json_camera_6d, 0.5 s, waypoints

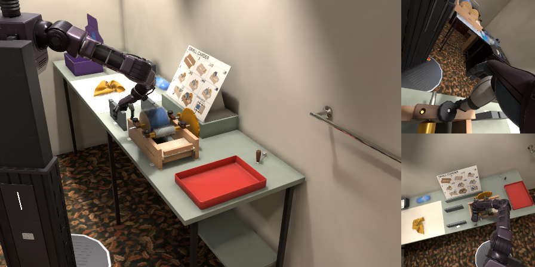R -354 -76 1912, -10 89 45, -99 -5 -13, 57, tips 13 9 106, 20 79 105, 6 79 105, -8 34 55, -18 33 50. Base. Camera 963, 1 -88 -47
{"arm": {"position": [-0.354, -0.076, 1.912], "rotation": [0.091, 0.463, -0.882, -0.991, -0.046, -0.127], "gripper": 0.057, "thumb": [0.013, 0.009, 0.106], "index": [0.020, 0.079, 0.105], "middle": [0.006, 0.079, 0.105], "ring": [-0.008, 0.034, 0.055], "little": [-0.018, 0.033, 0.050]}, "base": [0.000, 0.000, 0.000]}

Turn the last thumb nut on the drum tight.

{"arm": {"position": [-0.335, -0.063, 1.891], "rotation": [0.091, 0.467, -0.880, -0.991, -0.043, -0.125], "gripper": 0.070, "thumb": [0.011, -0.003, 0.104], "index": [0.020, 0.079, 0.105], "middle": [0.006, 0.080, 0.105], "ring": [-0.008, 0.034, 0.055], "little": [-0.018, 0.033, 0.050]}, "base": [0.000, 0.000, 0.000]}
